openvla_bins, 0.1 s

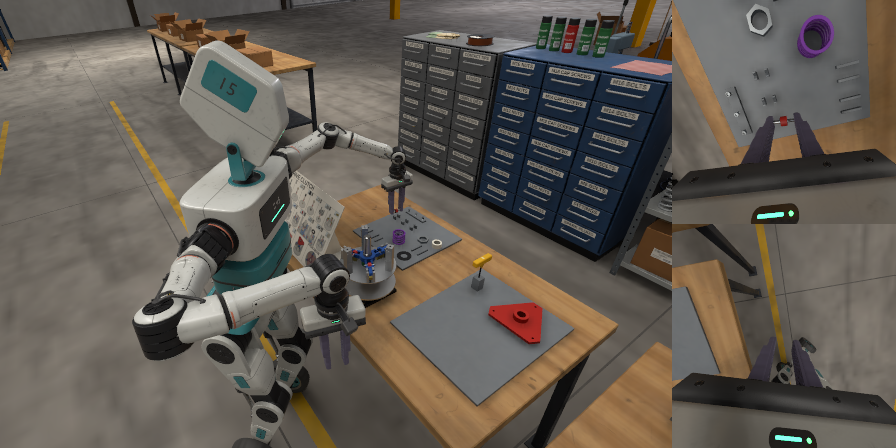R 1 310 904, 5 83 56, -96 19 -20, 30. L 265 -64 1748, 5 83 56, -89 29 -35, 37. Base. Camera 1789, -5 -83 -56

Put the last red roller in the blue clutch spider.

128 128 128 128 128 128 60 123 129 107 130 142 137 51 128 128 128
